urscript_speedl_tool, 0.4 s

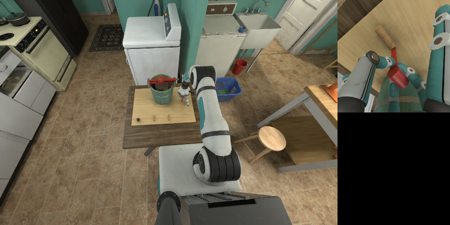R 135 932 717, -1 100 4, -99 -1 -11, 6, tips 0 -9 141, 101 -33 139, 7 10 142, -6 9 142, -99 -32 141. Base. Camera 1039, 0 86 50, 100 0 0

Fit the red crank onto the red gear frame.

speedl(in_tool([-0.003, -0.003, -0.022, 0.00, 0.00, 0.00]), a=5)
rq_move(255)
set_thumb([0.000, 0.000, 0.000])
set_index([-0.016, 0.005, 0.008])
set_middle([0.000, 0.000, 0.000])
set_ring([0.000, -0.004, -0.001])
set_little([0.003, 0.000, 0.001])
set_base([0.000, 0.000, 0.000])
